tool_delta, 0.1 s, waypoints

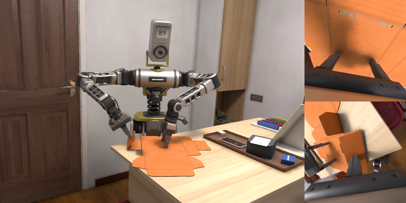R -102 455 1279, 55 83 4, -83 55 -7, 0. L 85 491 1293, -21 98 -2, 9 0 -100, 89. Base. Camera 507, 1 20 98, 100 -4 0

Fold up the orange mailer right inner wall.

R501487522503500500500 L502500510500500500501 B500500500
